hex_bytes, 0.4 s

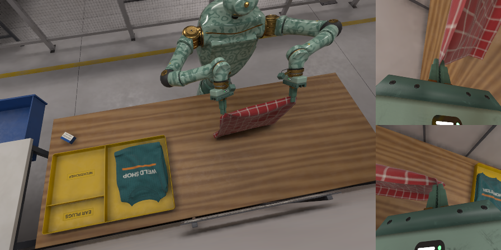R 154 802 446, 13 76 -64, -78 -31 -53, 2. L 504 804 511, 11 77 -63, -14 64 75, 2. Base. Camera 1137, -2 91 42, 100 3 0

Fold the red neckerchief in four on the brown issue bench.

84C82FA9E7BF8547FEFFF8027AAAA48957F6802FEC800800800
